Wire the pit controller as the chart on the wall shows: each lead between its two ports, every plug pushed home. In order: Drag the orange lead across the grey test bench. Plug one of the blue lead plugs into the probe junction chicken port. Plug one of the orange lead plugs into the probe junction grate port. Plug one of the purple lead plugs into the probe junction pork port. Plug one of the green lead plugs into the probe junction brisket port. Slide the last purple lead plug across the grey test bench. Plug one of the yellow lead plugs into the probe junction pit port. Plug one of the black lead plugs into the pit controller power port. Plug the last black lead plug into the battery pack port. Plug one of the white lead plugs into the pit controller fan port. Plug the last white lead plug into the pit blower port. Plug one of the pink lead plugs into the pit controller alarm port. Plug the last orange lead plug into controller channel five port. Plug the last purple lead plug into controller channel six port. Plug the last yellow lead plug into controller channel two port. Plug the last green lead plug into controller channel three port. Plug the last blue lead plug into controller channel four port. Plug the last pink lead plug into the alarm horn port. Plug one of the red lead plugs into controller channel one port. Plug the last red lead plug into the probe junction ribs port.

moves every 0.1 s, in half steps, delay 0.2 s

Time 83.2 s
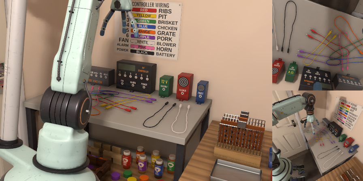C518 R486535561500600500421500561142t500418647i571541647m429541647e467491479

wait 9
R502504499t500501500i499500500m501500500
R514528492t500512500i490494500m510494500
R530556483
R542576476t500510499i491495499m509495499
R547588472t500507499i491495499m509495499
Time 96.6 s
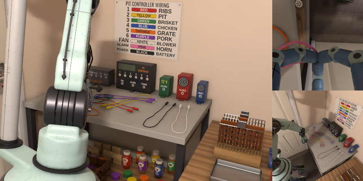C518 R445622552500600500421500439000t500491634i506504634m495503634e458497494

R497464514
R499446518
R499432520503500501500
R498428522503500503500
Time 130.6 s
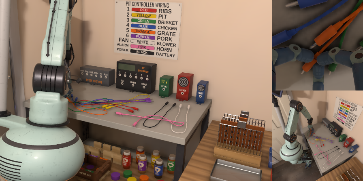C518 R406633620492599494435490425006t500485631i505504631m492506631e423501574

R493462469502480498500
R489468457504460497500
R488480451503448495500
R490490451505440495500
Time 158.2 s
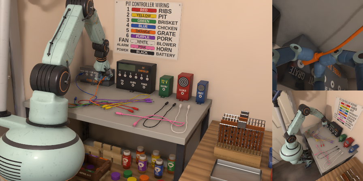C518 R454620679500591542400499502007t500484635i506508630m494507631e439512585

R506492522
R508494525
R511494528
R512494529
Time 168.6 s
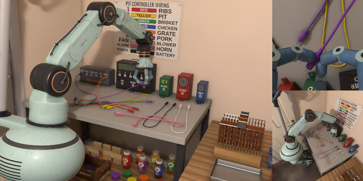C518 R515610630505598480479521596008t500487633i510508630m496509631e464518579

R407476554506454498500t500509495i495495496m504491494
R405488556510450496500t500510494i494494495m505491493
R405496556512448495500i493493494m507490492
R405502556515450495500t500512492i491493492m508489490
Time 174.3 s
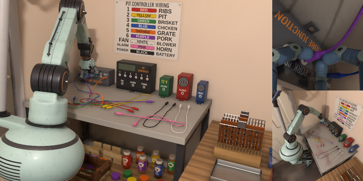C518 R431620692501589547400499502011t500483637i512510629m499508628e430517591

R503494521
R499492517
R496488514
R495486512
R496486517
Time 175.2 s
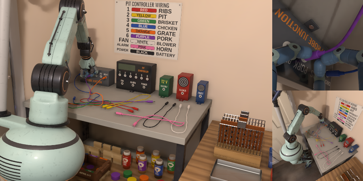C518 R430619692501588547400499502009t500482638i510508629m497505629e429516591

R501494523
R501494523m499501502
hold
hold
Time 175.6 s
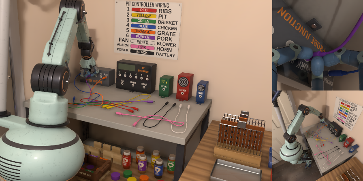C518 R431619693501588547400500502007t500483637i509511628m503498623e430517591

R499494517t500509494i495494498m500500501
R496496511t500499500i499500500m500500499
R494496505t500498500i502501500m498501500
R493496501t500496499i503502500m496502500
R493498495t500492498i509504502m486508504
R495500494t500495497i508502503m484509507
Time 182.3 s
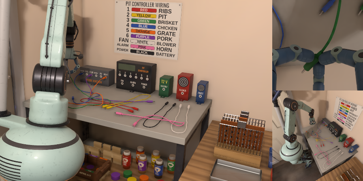C518 R413602637493600504411496455007t500485632i508506631m492507631e425493559

R553522592515536511500
R552528590515536511500
R550534589516536510500
R551540586515530508500
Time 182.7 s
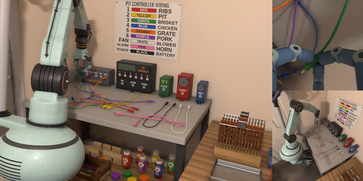C518 R424605657487598515402490480007t500485632i508506630m492506631e429500571

R547548581514522507500i496490495m503489495
R541556575511516504500
R530556556507508502500
R517548535
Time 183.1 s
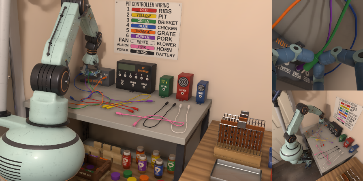C518 R435614676485595527401484499007t500485632i508506631m492506631e434510583

R506528516
Ri497491495m501489495
R500500500
R500500500502500499500
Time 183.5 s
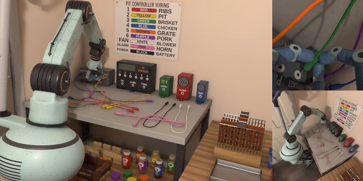C518 R438622683485595529401484501007t500485632i508505631m492506631e437518591

R500500500
hold
R500500500
R502500506
R504498510497500500500
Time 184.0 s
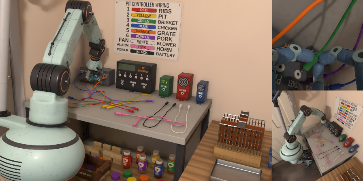C518 R438622682485594529401484501007t500485632i508505631m492506631e437518591

R502498511
R502500511
R502500509
R504500505
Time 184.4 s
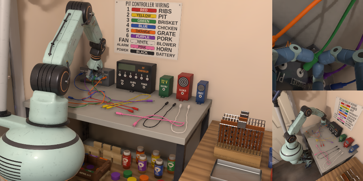C518 R439622684485595528401484501007t500485632i508505631m492506631e437519592

R503500503
hold
hold
hold
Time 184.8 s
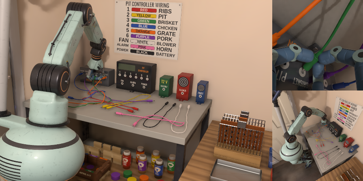C518 R439622685485595528401484501007t500485632i508505631m492506631e437520593

hold
hold
hold
hold
R501498504503500500500
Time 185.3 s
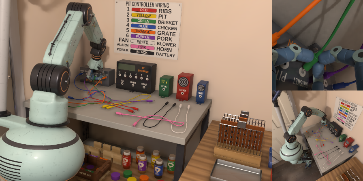C518 R439622685485595528401484501007t500485632i508505631m492506631e437520593

R498494504508502501500
R495490504514502501500
R492488507516502500500
R491486508517502498500t500513493i489493491m511493490
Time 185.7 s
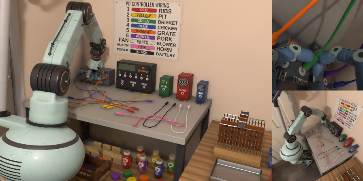C518 R439622686485594532401484501008t500485632i508505631m492506631e437520592

R491484508518502500500
R495484510516502500500
R498486513511502498500
R499490514507500499500t500516490i492491493m511493490
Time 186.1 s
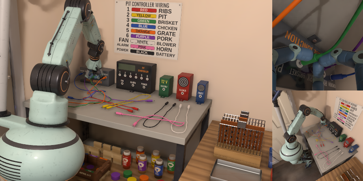C518 R437620686486589543401484501007t500483634i505507629m492506631e436516589

R503492516
R506494519
R507494523
R509494526
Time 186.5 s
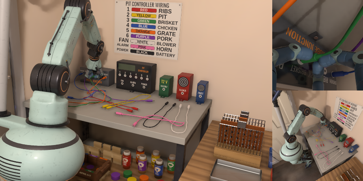C518 R437619687486588546401483501008t500483635i505508629m493506631e436515588

R511494528
R508494522
R508494522
hold
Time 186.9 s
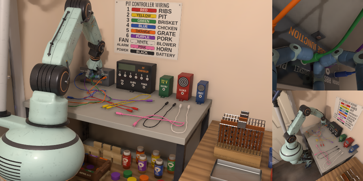C518 R438619689486588545401483501008t500484635i506508629m493507631e437516590

hold
R503494516t500514490i491491494m508492492
R501494510t500506494i499496498m500497496
R498496504t500498496i508501502m491502500
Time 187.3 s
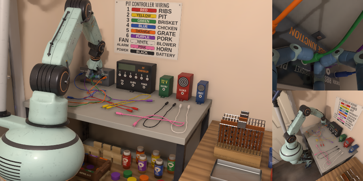C518 R438619689486588546401483501008t500484635i506509629m494507631e437516590

R499496498t500495498i511504503m488504502
R495496494t500495498i513504504m489505503
R495500491i512502503
R498502494t500499499i505500501
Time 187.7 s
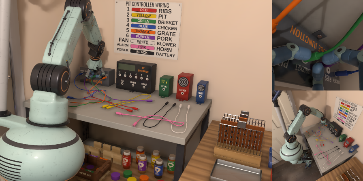C518 R438619689486587547401484501020t500480633i513511631m486509631e437515589

Ri501499500m499500500
Rt500501500i498499500
hold
R500496497
R507476486m501500500
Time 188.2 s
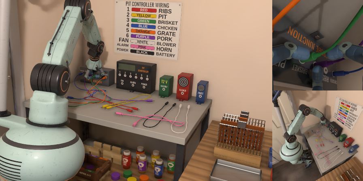C518 R438619688486587547401484501028t500478632i519511633m481511633e436514588

R518456469
R539452450500502500500
R557458440500504500500
R570468437497514500500
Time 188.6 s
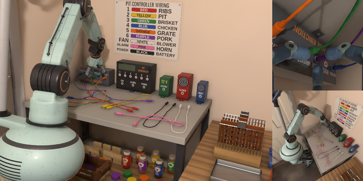C518 R440613683486587547401484501027t500479632i519511633m482511632e437511584

R574478436492526499500
R574486436485540497500
R574492439480550499500
R575496443477554501500
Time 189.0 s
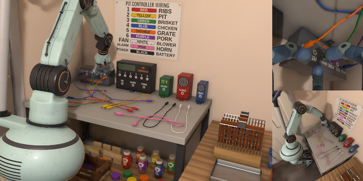C518 R456606669493589545403485516026t500479632i519511633m482511632e439503573

R579496442476556503500
R579498442476558505500
R579502445477558507500
R580504446478556508500
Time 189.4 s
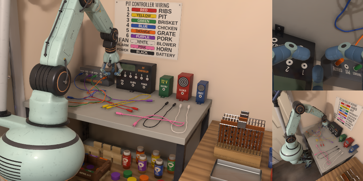C518 R473605655507595530417489555026t500479632i519511633m482511632e441500568

R583504443479556510500
R582506442481556511500
R581508443483556514500
R583510443486554515500
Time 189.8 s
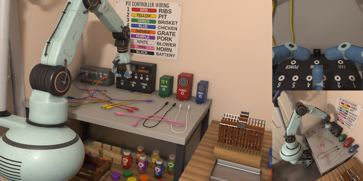C518 R491606642508599512448494585026t500479632i519511633m482511632e446502569

R583510443489548512500
R582512442492538507500
R581514443497526503500
R566516454500514500500
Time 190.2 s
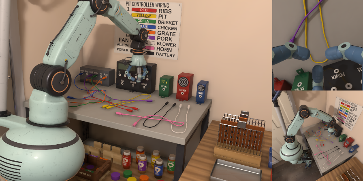C518 R509608629500600501485499599026t500479632i519511633m482511632e456507570

R551516464
R527508482
R509502495499500498500
hold
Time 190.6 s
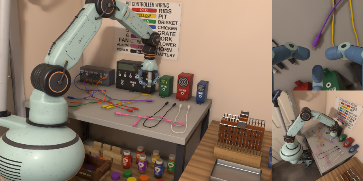C518 R522611620500600500494499600026t500479632i519511633m482511632e464510568

hold
R501516507500498500500
R502534514500496500500
R502554514500488500500
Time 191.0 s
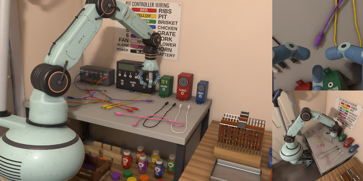C518 R522611620500600500494500600026t500479632i519511633m482511632e464510568

R502566509500482500500
R500564503500488500500
R500548500
R499526498
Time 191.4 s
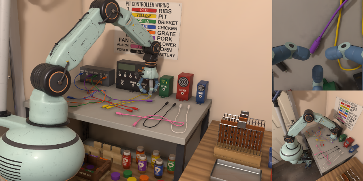C518 R523624622500600500485500599026t500479632i519511633m482511632e468515572

R500508500
hold
hold
R500512500500498500500
R500526503
